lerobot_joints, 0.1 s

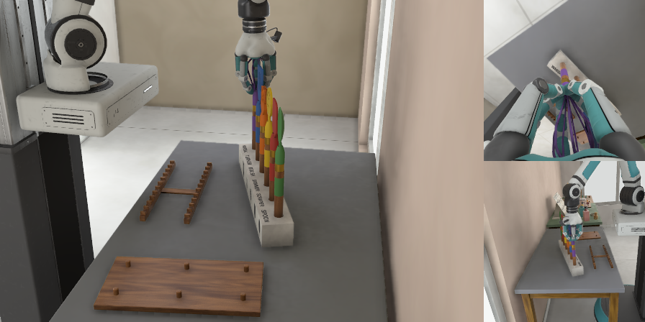R joints -38 12 122 -2 44 119, 410 271 221, 4 0 -100, 20 -98 1, 8, tips 0 -8 142, 8 -3 143, 12 7 145, -13 6 144, -9 -4 144. Torso joints 663. Base. Camera 723 -1165 669, -22 89 -41, 97 24 0
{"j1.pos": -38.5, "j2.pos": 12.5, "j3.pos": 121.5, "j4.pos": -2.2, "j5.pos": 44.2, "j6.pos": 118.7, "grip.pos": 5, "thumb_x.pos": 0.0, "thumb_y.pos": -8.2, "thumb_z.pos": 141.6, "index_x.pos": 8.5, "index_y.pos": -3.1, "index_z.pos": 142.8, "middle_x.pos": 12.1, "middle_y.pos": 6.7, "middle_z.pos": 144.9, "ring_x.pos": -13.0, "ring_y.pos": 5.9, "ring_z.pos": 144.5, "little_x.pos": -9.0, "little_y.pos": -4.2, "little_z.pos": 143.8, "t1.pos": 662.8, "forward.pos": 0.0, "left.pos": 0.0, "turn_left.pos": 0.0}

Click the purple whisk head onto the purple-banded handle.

{"j1.pos": -38.6, "j2.pos": 12.2, "j3.pos": 121.4, "j4.pos": -2.3, "j5.pos": 44.5, "j6.pos": 118.8, "grip.pos": 0, "thumb_x.pos": 0.0, "thumb_y.pos": -5.1, "thumb_z.pos": 140.6, "index_x.pos": -0.5, "index_y.pos": 1.0, "index_z.pos": 136.8, "middle_x.pos": -1.9, "middle_y.pos": -2.4, "middle_z.pos": 135.9, "ring_x.pos": 0.5, "ring_y.pos": -2.0, "ring_z.pos": 136.0, "little_x.pos": 2.0, "little_y.pos": 1.3, "little_z.pos": 136.4, "t1.pos": 663.0, "forward.pos": -0.1, "left.pos": -0.2, "turn_left.pos": 0.0}
